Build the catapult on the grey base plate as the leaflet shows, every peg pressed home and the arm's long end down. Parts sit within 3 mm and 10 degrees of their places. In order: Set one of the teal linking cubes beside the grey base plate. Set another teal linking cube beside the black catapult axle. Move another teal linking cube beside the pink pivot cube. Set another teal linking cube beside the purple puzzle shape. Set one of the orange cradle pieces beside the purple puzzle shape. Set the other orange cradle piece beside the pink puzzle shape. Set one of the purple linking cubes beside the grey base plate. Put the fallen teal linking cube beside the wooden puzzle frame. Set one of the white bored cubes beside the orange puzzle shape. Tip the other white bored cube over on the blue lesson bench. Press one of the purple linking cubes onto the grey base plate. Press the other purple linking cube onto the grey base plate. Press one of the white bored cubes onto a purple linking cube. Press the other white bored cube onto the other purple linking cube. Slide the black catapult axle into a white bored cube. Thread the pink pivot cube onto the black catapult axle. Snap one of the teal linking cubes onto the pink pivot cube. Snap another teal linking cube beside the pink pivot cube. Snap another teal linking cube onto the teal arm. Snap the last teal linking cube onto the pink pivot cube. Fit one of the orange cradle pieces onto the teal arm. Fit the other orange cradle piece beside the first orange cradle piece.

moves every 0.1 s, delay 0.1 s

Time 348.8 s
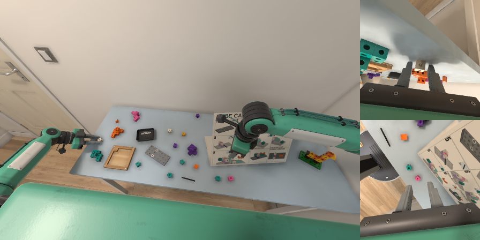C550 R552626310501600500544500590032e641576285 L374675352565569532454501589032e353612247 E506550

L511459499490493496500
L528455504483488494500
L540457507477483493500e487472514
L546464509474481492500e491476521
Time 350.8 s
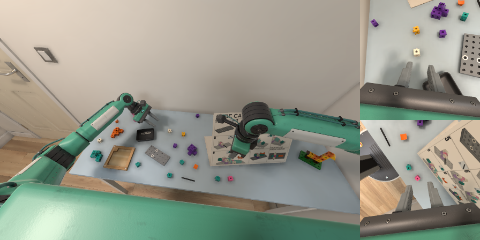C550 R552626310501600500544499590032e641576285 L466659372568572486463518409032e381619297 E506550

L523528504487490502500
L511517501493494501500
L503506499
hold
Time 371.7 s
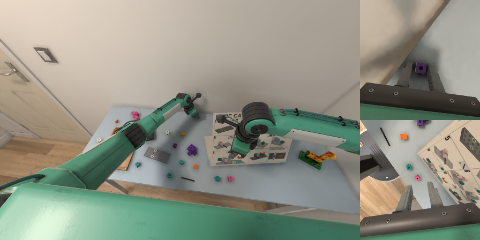C550 R552626309500600500544500590032e641576285 L530678404549586515534498406032e448616322 E506550

hold
L499499499500500500468
hold
hold
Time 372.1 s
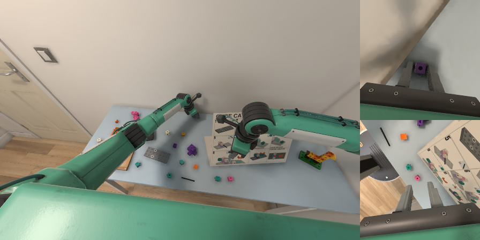C550 R552626309500600500544500590032e640576285 L531678404549586515534498406020e447616322 E506550

hold
L499496499
L499486499
L497476497501501501500
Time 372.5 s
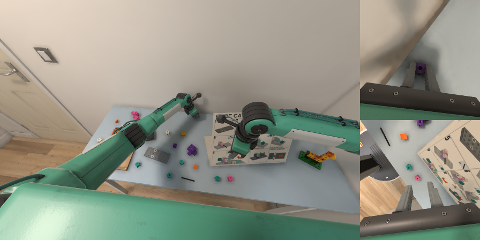C550 R552626309500600500544500590032e641576285 L531677404549586515534498406019e447616322 E506550

L486471486501510504500
L473472474502521508500e467495506
L464478466501529509500e462494505
L460484461500534509500e463494503
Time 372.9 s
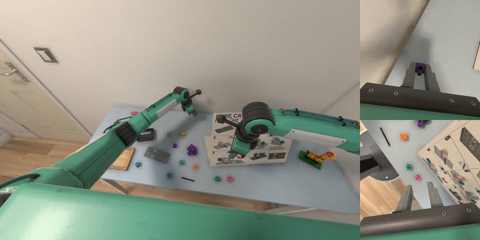C550 R552626309500600500544500590032e640576285 L523665396544589509514503401019e437615323 E506550

L458490459500536508500
L458494459499536507500
L458498459497536505500
L458501459496536503500
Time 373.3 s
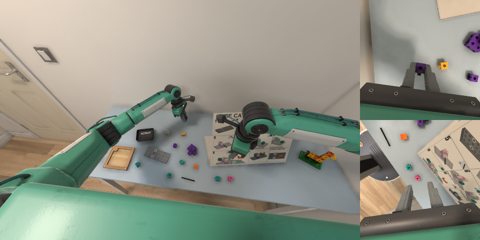C550 R552625309500600500544500590032e641576285 L506661379533594488462502408019e421614323 E506550

L457504459495536501500
L458506459494536499500
L458510459493536498500e474498491
L459513460493535496500e476499491
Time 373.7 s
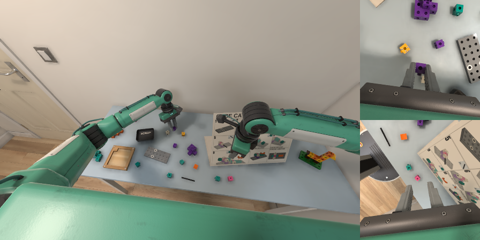C550 R552625309500600500544500590032e641576285 L488664362521592468420497440019e407614319 E506550

L464517466492530495500e481502490
L470520472493524495500
L482521483495515497500
L492519492498507499500
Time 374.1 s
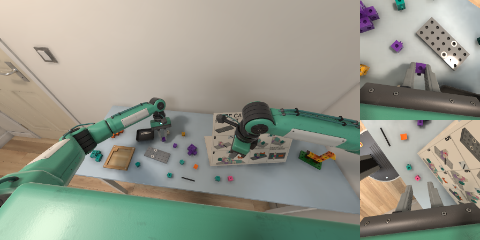C550 R552625309500600500544500590032e641576285 L474671349511587453403500477019e398614314 E506550

L498512497
hold
hold
hold
hold
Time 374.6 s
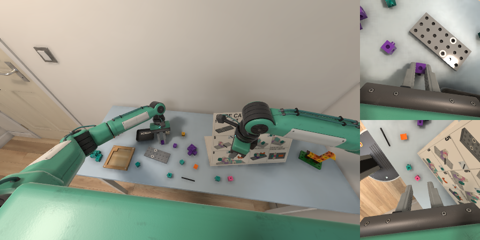C550 R552625309500600500544499590032e641576285 L473676348510587451402500481019e398616313 E506550

L500499500
L501499500
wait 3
L500500499
L500502499
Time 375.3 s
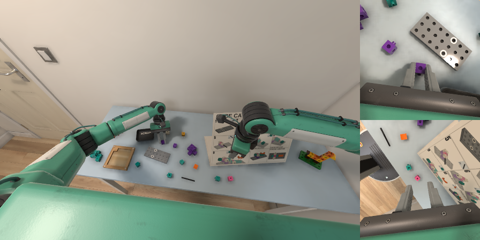C550 R552625309500600500544500590032e641576285 L473676348510587452402500480019e398616313 E506550

L499503499
L499503500
L500503500
L500503499
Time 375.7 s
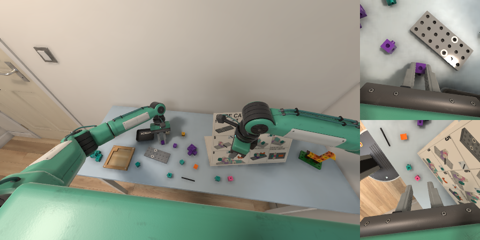C550 R552625309500600500544500590032e641576285 L473677348510587452402500480019e399616313 E506550

L500499499
hold
hold
hold
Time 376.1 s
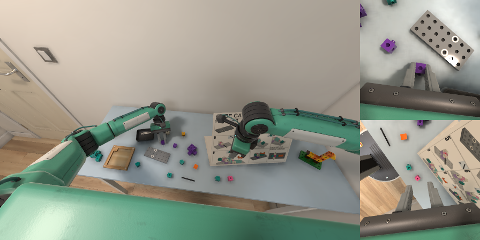C550 R552625310500600500544500590032e641576285 L473677348510587451402500480019e399616313 E506550

hold
hold
L500499499500500500513
hold
hold
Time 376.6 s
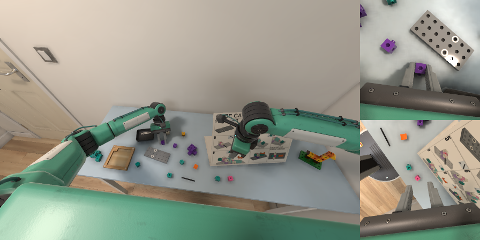C550 R552625309500600500544500590032e641576285 L473677348510587451402500480031e399616313 E506550

hold
L499497499
L499488503
L498477507501501499500
L498466506504507497500
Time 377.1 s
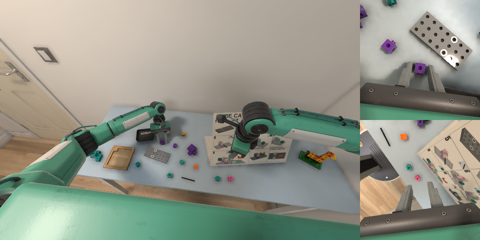C550 R552625309500600500544500590032e641576285 L473676348509587451402500481032e399616314 E506550

L498459502508515494500
L500460499512523492500
L500466496514527491500
L500472495514529492500
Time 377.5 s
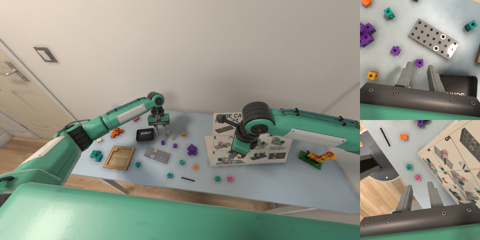C550 R552625309500600500544500590032e641576285 L472660351508591460400509502032e394610316 E506550

L500478495514531493500
L501483496514531495500
L501486496514531496500
L501490496513531498500e493487503
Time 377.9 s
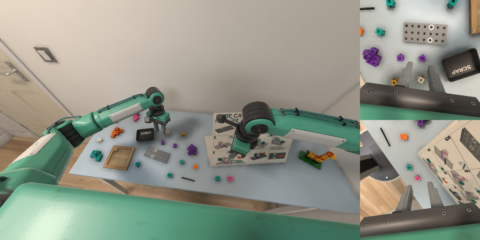C550 R552625310500600500544500590032e641576285 L473650349504598479414514548032e389604316 E506550

L500492496513531499500
L500493496512532501500
L500495496512532503500
L500497496512532504500
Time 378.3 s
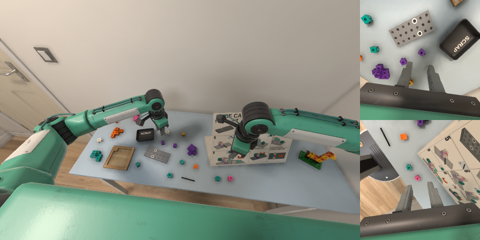C550 R552626310500600500544500590032e641576285 L473646348500600498447502584032e386599317 E506550

L500499496512531505500
L500500496512531507500
L501502496511531509500
L501503496511530510500
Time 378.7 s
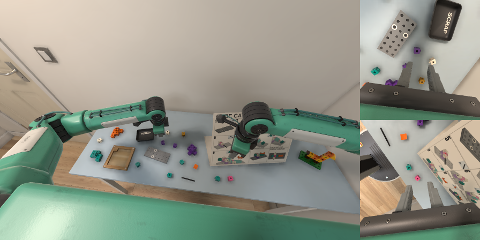C550 R552626310500600500544500590032e641576285 L473646346496598518493482598032e384596317 E506550

L501505496511530511500
L500507496510530513500
L500508496510529515500e506491508
L501511495510528516500
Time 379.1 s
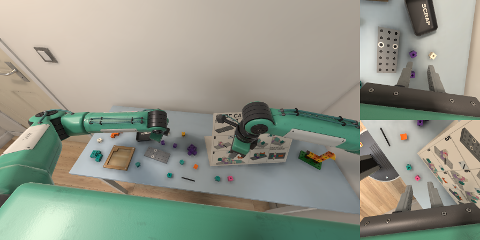C550 R552626310500600500544500590032e641576285 L474648345493593537541469586032e385593319 E506550

L501513496509527517500
L500516496509527519500
L500520496509526520500
L500525495509524520500
